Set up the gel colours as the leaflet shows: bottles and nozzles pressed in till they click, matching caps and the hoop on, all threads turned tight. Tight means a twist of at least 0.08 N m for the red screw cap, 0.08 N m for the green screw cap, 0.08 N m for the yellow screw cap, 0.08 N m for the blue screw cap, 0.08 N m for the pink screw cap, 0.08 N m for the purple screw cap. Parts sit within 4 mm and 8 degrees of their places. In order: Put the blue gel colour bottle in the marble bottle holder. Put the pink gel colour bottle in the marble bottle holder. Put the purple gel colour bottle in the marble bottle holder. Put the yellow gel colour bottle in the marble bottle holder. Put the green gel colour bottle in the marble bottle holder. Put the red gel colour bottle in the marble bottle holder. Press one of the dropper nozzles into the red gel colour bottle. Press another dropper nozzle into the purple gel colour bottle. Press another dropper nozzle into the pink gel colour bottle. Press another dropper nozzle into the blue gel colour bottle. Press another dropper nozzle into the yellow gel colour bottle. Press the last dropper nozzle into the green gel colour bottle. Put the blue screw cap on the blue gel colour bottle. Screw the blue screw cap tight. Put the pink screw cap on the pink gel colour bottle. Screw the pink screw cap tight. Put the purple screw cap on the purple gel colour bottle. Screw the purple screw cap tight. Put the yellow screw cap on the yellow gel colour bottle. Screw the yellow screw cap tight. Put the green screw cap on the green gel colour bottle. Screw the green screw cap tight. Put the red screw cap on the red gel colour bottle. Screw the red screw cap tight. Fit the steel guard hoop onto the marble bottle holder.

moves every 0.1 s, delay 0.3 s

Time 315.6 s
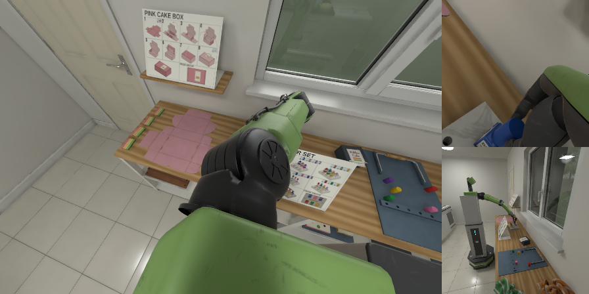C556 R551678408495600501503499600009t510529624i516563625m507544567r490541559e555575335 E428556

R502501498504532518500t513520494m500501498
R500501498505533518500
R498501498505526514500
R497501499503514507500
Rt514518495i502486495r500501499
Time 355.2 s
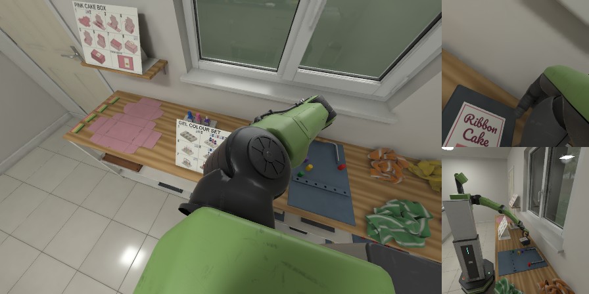C556 R599670394497600494533507594024t515519624i515574625m507543574r490540566e564572327 E428556

hold
hold
hold
R499501500 B499500500
R500507500e500507500
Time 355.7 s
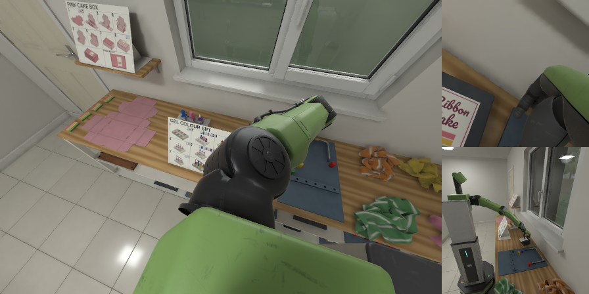C556 R599670394497600494533507594024t515519624i515574625m507543574r490540566e564572327 E428556

R502513499e500513500
R501514500e500514501
R499508501e500509501
hold
hold
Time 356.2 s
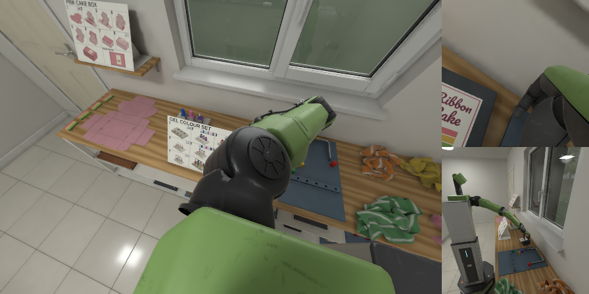C556 R599670394498600494533507594024t515519624i515574625m507543574r490540566e564573327 E428556

hold
hold
R513500491498498498500
R525500480496495496500
R534504464493492495500
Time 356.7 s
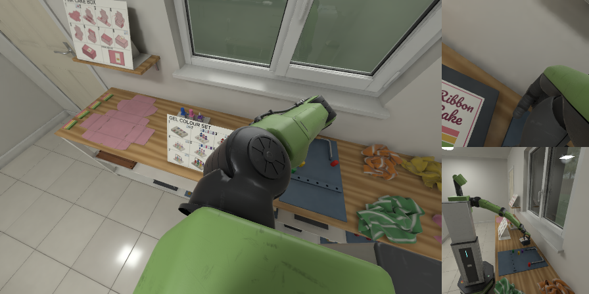C556 R599670394498600494533507594024t515519624i515574625m507543574r490540566e565572327 E428556

R533510454491490495500
R528515450491490495500
R521517453492491496500
R513515463494493497500
R508510474496495497500
